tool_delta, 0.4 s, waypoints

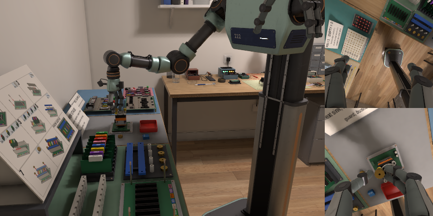R -221 415 1182, 0 100 0, 28 0 96, 26, tips 0 -22 146, 12 21 147, -12 21 146. L 271 31 625, 0 100 0, -48 0 88, 126, tips 0 75 145, 12 -74 147, -12 -74 147. Base. Camera 526, 0 33 94, 100 0 0

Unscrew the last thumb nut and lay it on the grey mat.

R502500500500500581501t500499499i500500500m500499500 B500500500
